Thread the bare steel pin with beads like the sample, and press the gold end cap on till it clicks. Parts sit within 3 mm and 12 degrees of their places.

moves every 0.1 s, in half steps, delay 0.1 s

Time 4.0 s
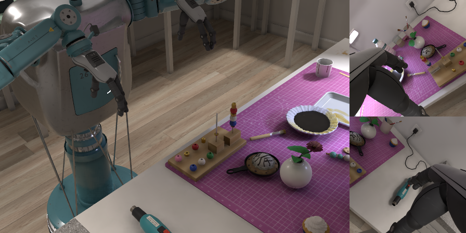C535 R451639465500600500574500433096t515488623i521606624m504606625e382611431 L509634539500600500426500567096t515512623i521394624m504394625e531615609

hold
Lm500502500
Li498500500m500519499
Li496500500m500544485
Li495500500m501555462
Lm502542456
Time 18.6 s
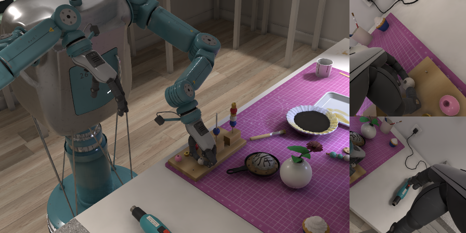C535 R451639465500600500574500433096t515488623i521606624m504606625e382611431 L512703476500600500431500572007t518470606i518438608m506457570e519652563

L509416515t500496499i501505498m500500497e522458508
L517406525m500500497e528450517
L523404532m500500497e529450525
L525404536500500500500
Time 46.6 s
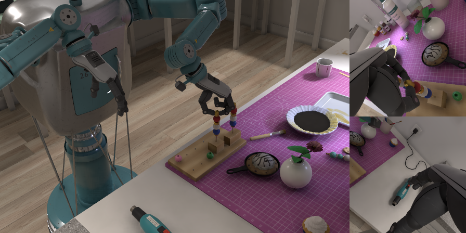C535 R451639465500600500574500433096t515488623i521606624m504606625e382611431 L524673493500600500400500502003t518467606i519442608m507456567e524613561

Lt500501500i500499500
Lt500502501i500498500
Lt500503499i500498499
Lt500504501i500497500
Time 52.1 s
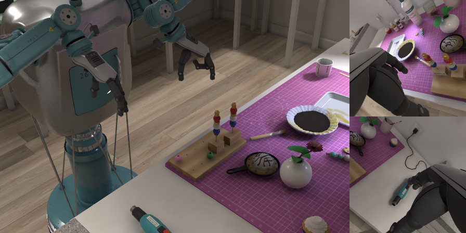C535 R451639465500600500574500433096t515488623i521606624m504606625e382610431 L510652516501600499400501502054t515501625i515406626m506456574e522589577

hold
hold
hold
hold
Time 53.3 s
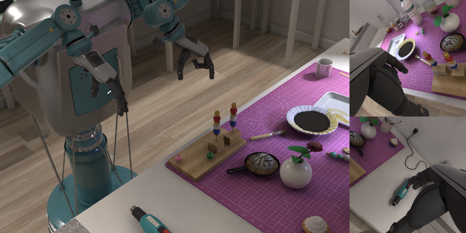C535 R451639465500600500574500433096t515488623i521606624m504606625e382610431 L510652517500600500400500502054t515501625i515406626m506456574e522588577

done
